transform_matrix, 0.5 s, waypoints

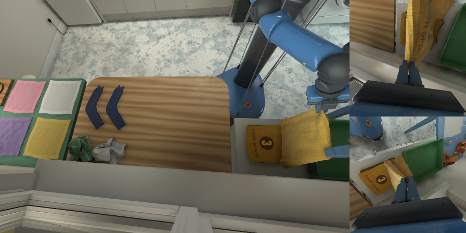R 382 306 442, -10 43 -90, -40 81 43, 8. L 520 386 443, 25 -29 -92, -41 83 -38, 8. Base. Camera 815 42 1028, -20 -27 -94, -56 82 -12
right matrix: -0.911 -0.400 -0.104 0.382 -0.404 0.808 0.428 0.306 -0.087 0.432 -0.898 0.442; gripper: 0.008
left matrix: -0.876 -0.411 0.251 0.520 -0.474 0.831 -0.293 0.386 -0.088 -0.376 -0.923 0.443; gripper: 0.008
base: 0.000 0.000 0.000

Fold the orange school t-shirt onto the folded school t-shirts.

right matrix: -0.887 -0.449 -0.110 0.368 -0.449 0.777 0.441 0.342 -0.112 0.441 -0.891 0.440; gripper: 0.007
left matrix: -0.854 -0.458 0.249 0.503 -0.516 0.808 -0.285 0.429 -0.071 -0.372 -0.926 0.441
